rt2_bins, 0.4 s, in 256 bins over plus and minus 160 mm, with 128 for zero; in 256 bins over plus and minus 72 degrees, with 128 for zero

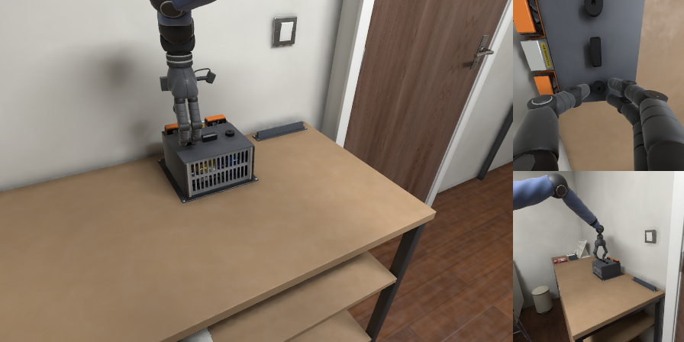R 954 11 955, -5 1 -100, -99 14 6, 29, tips 0 -27 176, 15 25 178, -15 25 178. Base. Camera 187 274 1388, 70 -44 -56, -51 -86 4

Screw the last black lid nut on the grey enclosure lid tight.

0 127 130 128 128 128 204 206 128 128 128 128 128 128 128 128 128 128 128 128
